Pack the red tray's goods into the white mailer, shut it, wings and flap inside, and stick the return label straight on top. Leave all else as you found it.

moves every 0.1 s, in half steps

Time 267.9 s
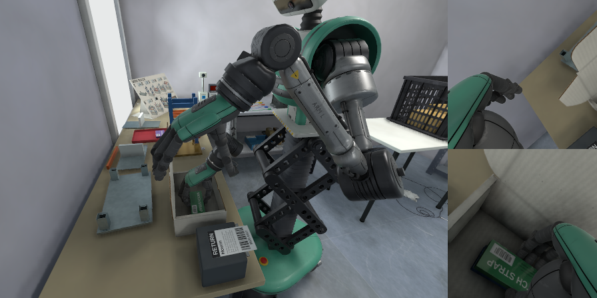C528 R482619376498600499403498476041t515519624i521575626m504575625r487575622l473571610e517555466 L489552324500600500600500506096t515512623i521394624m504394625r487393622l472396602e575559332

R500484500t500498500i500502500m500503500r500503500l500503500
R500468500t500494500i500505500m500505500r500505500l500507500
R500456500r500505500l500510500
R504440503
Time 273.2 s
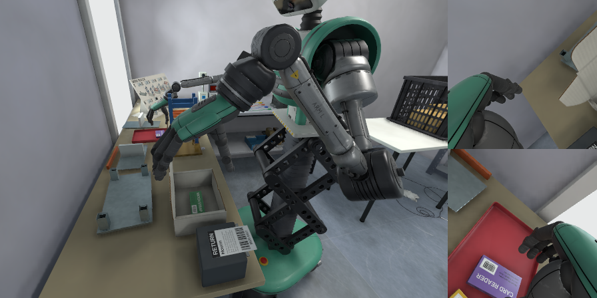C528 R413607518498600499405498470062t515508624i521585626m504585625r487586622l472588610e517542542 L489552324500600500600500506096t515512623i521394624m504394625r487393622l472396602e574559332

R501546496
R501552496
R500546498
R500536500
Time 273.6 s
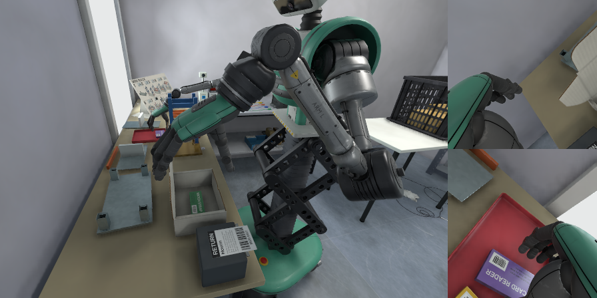C528 R413617517498600499405498470062t515508624i521585626m504585625r487586621l472588610e516545538 L489552324500600500600500506096t515512623i521394624m504394625r487393622l472396602e574559332

R500530500
R500522502
R500514500
R500508500
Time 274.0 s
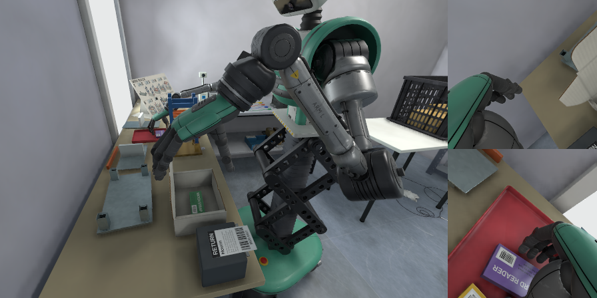C528 R413622517498600499405498470062t515508624i521585626m504585625r487586622l472588610e515547535 L489552324500600500600500506096t515512623i521394624m504394625r487393622l472396602e574559332

hold
hold
hold
Rt500506500i500495500m500495500r500494500l500497500
Rt500511500i500490500m500489500r500489500l500492500
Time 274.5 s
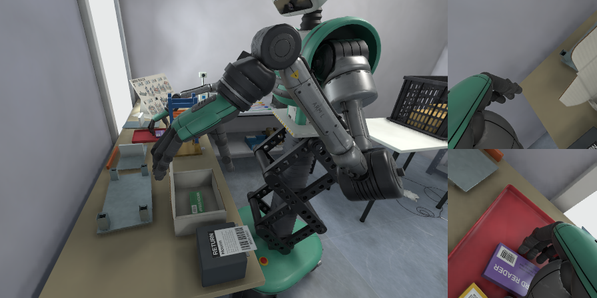C528 R413623517498600499405498470057t515510625i521583626m504583625r487583622l473586610e515547535 L489552324500600500600500506096t515512623i521394624m504394625r487393622l472396602e574559332

Rt500512500i500489500m500488500r500488500l500491499
Rt500502500i500499500m500500501r500495500
Rt500506499i500499499m500501500r500498500l500496500
Rt500512498i500496499m500499499
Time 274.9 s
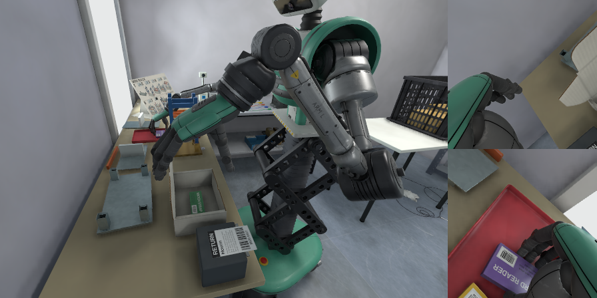C528 R413623517498600499405498470047t516516624i521578625m504578626r487576622l473577609e515547535 L489552324500600500600500506096t515512623i521394624m504394625r487393622l472396602e574559332

Rt501514498i500494499m500497499r500498500
Rt500512498i500493499r500497499
Rt500514498i500491499m500495499l500497500
hold
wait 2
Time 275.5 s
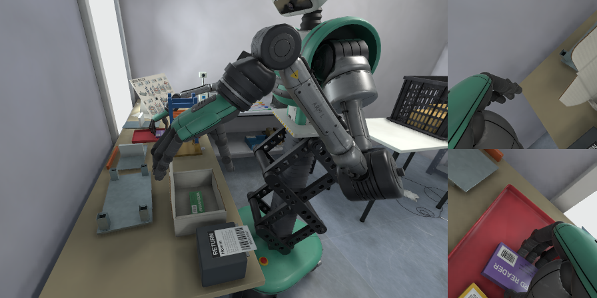C528 R413623517498600499405498470044t516517624i521577625m504577625r487575621l473573610e515547535 L489552324500600500600500506096t515512623i521394624m504394625r487393622l472396602e574559332

R500496500
R500490500
R500480500
R500468500
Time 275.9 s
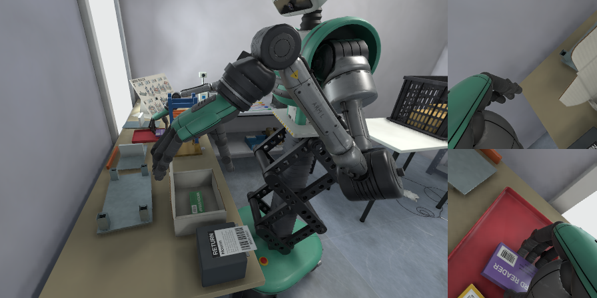C528 R413620517498600499405498470044t516517624i521577625m504577625r487575621l473573610e516547536 L489552324500600500600500506096t515512623i521394624m504394625r487393622l472396602e574559332

R500452500
R502438500
R502440500
R500452500
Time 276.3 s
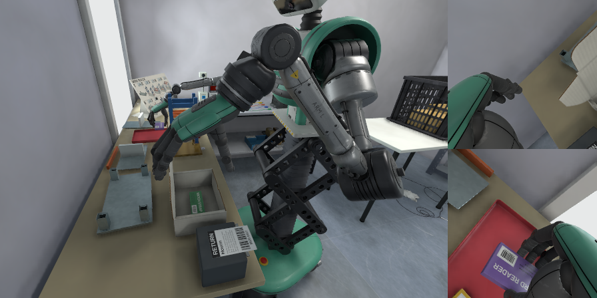C528 R413609517498600499405498470044t516517624i521577625m504577625r487575621l473573610e517543541 L489552324500600500600500506096t515512623i521394624m504394625r487393622l472396602e574559332

R500470498
hold
hold
Rt499514497r501498500
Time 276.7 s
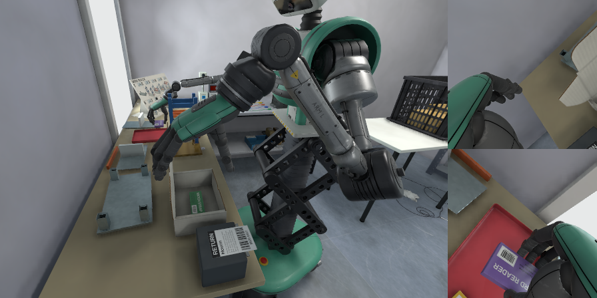C528 R413606517498600499405498470044t516517624i521577625m504577625r487575621l473573610e517542542 L489552324500600500600500506096t515512623i521394624m504394625r487393622l472396602e574559332

hold
R500498500
R501488496
R504476489
